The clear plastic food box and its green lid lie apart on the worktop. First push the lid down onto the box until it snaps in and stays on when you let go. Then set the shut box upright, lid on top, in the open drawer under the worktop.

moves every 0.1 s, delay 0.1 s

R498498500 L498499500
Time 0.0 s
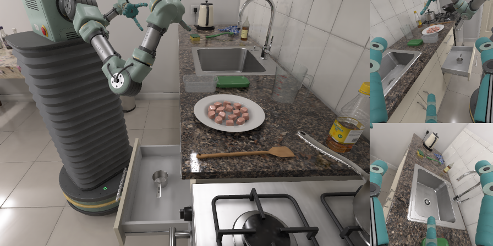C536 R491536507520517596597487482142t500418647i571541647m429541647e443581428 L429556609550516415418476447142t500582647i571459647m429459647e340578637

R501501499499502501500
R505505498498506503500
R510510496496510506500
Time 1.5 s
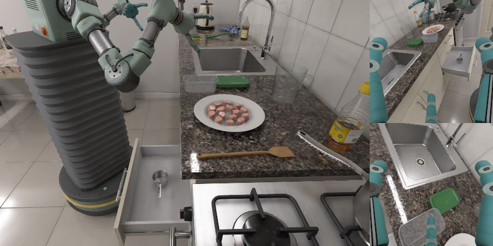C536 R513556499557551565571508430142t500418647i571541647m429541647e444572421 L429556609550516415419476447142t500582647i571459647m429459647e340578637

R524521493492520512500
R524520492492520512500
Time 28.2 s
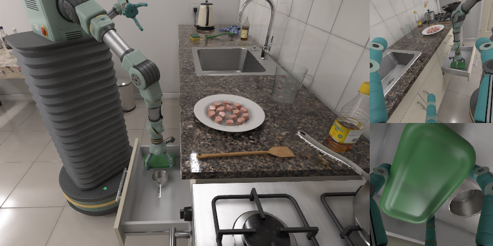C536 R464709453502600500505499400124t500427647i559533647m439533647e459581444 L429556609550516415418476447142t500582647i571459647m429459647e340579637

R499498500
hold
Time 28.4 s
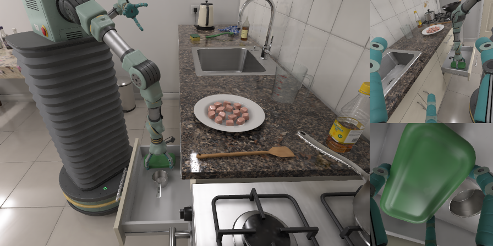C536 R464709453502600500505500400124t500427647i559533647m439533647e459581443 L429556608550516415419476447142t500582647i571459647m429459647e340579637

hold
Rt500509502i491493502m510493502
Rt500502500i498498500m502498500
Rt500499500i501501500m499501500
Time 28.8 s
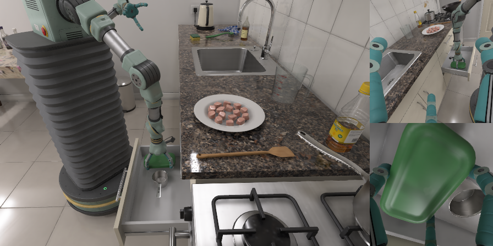C536 R464709453502600500505499400126t500426646i560533647m439533647e459580443 L429556608550516415418476447142t500582647i571459647m429459647e340579637

Rt500498500i502501500m498501500
Rt500497500i503502500m497502500
Rt500496500i506503500m495503500
Rt500493500i509506500m493505500
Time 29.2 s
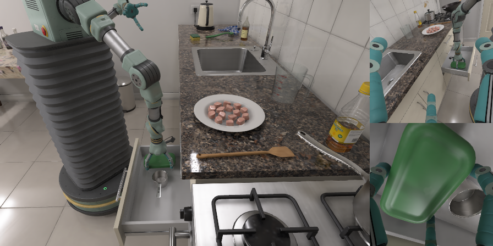C536 R464709453502600500505499400131t500423646i562535647m436535647e459581443 L429556608550516415418476447142t500582647i571459647m429459647e340579637

Rt500495500m494505500
hold
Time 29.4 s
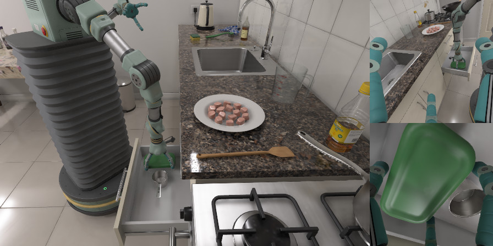C536 R464709453502600500505499400142t500419646i568539647m431538647e459580443 L429556608550516415418476447142t500582647i571459647m429459647e340579637

Ri501501500
R499497500m500501500
R498492500
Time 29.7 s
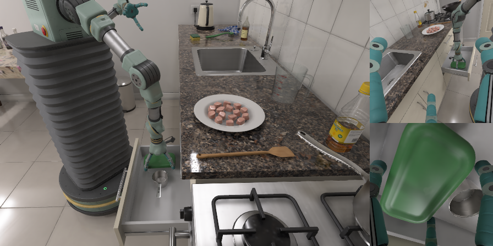C536 R464709453502600500505499400142t500417646i571540647m429540647e459580443 L429556608550516415419476447142t500582647i571459647m429459647e340579637

R499482500
R498466500
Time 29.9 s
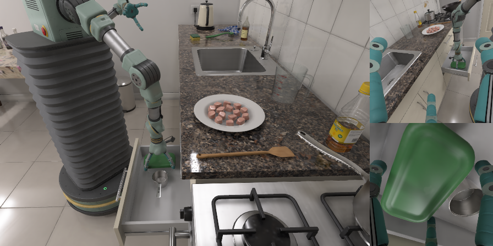C536 R464708454502600500505500400142t500417646i571540647m429541647e459580443 L429556608550516415419476447142t500582647i571459647m429459647e340579637

R499451500
R498441500
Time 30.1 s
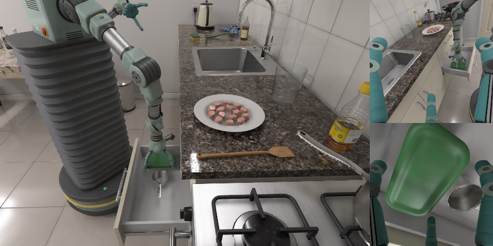C536 R464703453502600499505499400142t500417646i571540647m429541647e460577440 L429556608550516415418476447142t500582647i571459647m429459647e340579637

R497437500
R496436500
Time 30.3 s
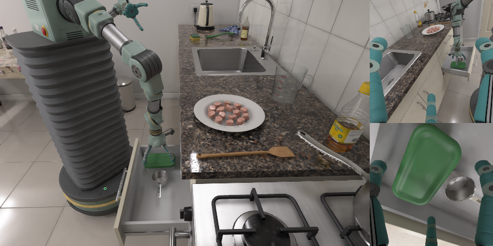C536 R464694453503600499505499400142t500417646i571540647m429541647e461569436 L429556608550516415418476447142t500582647i571459647m429459647e340579637

R496436501
R495436500
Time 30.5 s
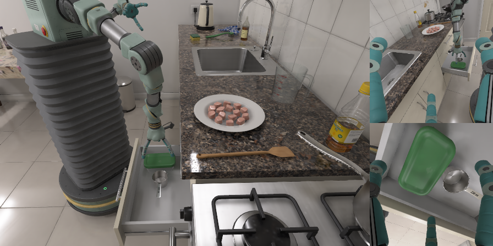C536 R463684453503600499505499400142t500417646i571540647m429541647e463560432 L429556608550516415418476447142t500582647i571459647m429459647e340579637

R495439500
R495448500
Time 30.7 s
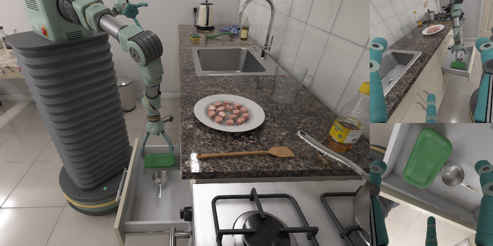C536 R463674453503600499505499400142t500417646i571540647m429541647e464552429 L429556608550516415418476447142t500582647i571459647m429459647e340579637

R495460500
R496475500
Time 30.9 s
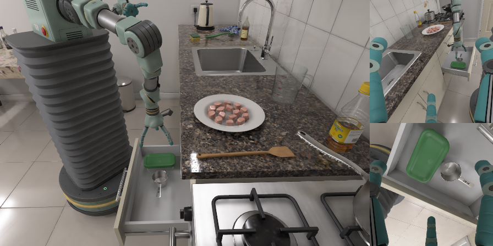C536 R462666453503600499505499400142t500417646i571540647m429541647e463544426 L429556608550516415418476447142t500582647i571459647m429459647e340579637

hold
hold
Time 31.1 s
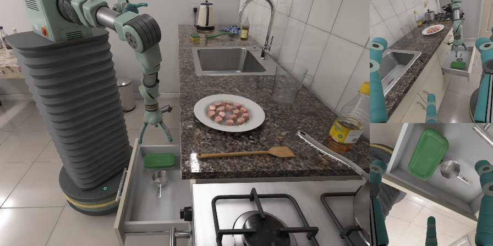C536 R462662453503600499505499400142t500417646i571540647m429541647e463539425 L429556608550516415418476447142t500582647i571459647m429459647e340579637

hold
hold
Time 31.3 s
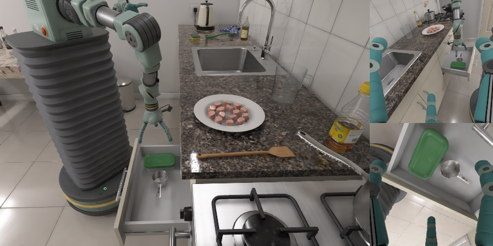C536 R462661453502600500505499400142t500417646i571540647m429541647e463538425 L429556608550516415419476447142t500582647i571459647m429459647e340579637

hold
hold
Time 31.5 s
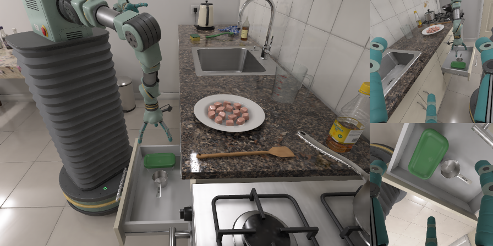C536 R462661453502600500505499400142t500417646i571540647m429541647e463538425 L429556608550516415419476447142t500582647i571459647m429459647e340579637

hold
hold
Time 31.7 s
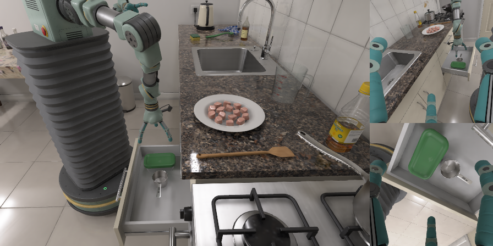C536 R462661453502600500505499400142t500417646i571540647m429541647e463538425 L429556608550516415418476447142t500582647i571459647m429459647e340579637

hold
hold
